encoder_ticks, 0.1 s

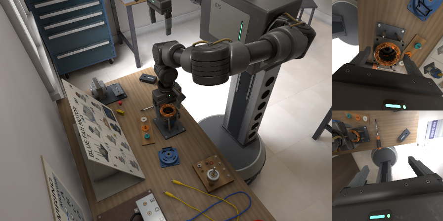R joints 155 21 -120 129 -48 45 -161, 357 -149 375, 0 0 -100, 0 -100 0, 110. L joints 102 5 -111 106 -68 6 95, 458 47 106, 0 0 -100, 100 -8 0, 91. Torso joints 700. Base. Camera 819 681 895, -33 -59 -74, -85 53 -5
3812,2292,686,3520,1500,2556,215,110,3211,2108,786,3250,1275,2122,3128,91,700,0,0,2048

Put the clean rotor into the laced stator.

3812,2291,687,3520,1500,2556,216,110,3267,2129,826,3275,1246,2180,3136,51,700,0,0,2048
